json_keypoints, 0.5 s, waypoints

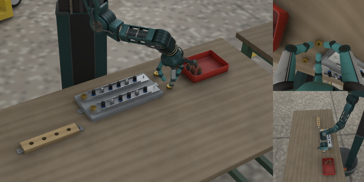R 247 377 45, 0 0 -100, 52 -86 0, 34, tips 0 -25 152, 22 13 152, -22 13 152. Base. Camera 1784 60 1229, -77 9 -63, 8 100 4
{"arm": {"points": [247.3, 377.1, 165.2, 232.9, 400.2, 45.3, 261.0, 353.9, 45.2], "thumb": [0.0, -25.4, 152.2], "index": [21.8, 12.6, 152.4], "middle": [-22.1, 12.8, 152.3]}, "base": [0.0, 0.0, 0.000]}

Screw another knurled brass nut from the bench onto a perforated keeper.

{"arm": {"points": [249.6, 377.6, 137.8, 235.2, 401.0, 17.9, 263.2, 354.5, 17.7], "thumb": [0.0, -25.1, 151.5], "index": [22.1, 12.9, 152.5], "middle": [-22.2, 12.9, 152.3]}}
